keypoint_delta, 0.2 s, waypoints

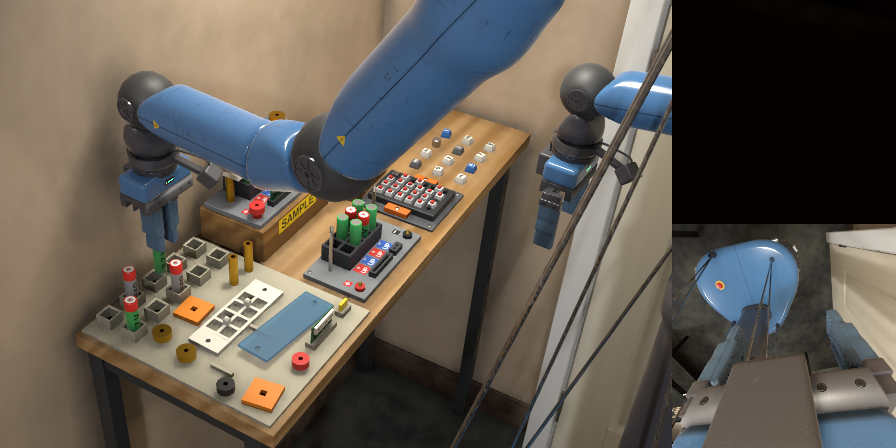R 362 777 1067, 0 100 0, 58 0 82, 94. L -227 776 1004, 0 100 0, 55 0 84, 17. Base. Camera 876, 2 60 80, 100 -3 0

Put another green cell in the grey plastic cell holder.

R501500500500500500500500500 L539481510500501494499501506 B500500500
